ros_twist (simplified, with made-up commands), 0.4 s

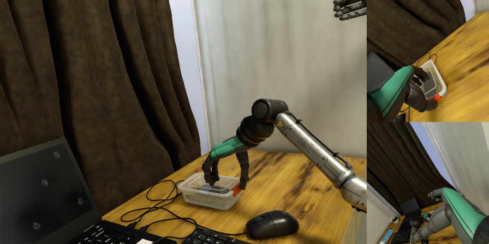R 410 98 449, -27 91 -31, 94 32 11, 96, tips 15 -12 123, 21 106 124, 4 106 125, -13 107 122, -28 104 102. L 491 458 57, 9 6 -99, -81 -57 -11, 60, tips 15 -10 125, 21 -84 125, 4 -86 124, -12 -80 122, -27 -81 109. Camera -152 773 368, 93 -31 -20, -34 -93 -13

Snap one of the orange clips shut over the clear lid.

right_twist: {linear: {x: 0.000, y: 0.000, z: 0.000}, angular: {x: 0.00, y: 0.00, z: 0.00}}
right_gripper: {position: 0.096}
right_thumb: {thumb_x: 0.000, thumb_y: 0.000, thumb_z: 0.000}
right_index: {index_x: 0.000, index_y: 0.000, index_z: 0.000}
right_middle: {middle_x: 0.000, middle_y: 0.000, middle_z: 0.000}
right_ring: {ring_x: 0.000, ring_y: 0.000, ring_z: 0.000}
right_little: {little_x: 0.000, little_y: 0.000, little_z: 0.000}
left_twist: {linear: {x: 0.000, y: 0.000, z: 0.000}, angular: {x: 0.00, y: 0.00, z: 0.00}}
left_gripper: {position: 0.059}
left_thumb: {thumb_x: -0.003, thumb_y: 0.063, thumb_z: 0.006}
left_index: {index_x: 0.000, index_y: -0.043, index_z: 0.005}
left_middle: {middle_x: 0.000, middle_y: -0.014, middle_z: 0.001}
left_ring: {ring_x: 0.000, ring_y: -0.013, ring_z: 0.000}
left_little: {little_x: 0.000, little_y: -0.011, little_z: 0.000}
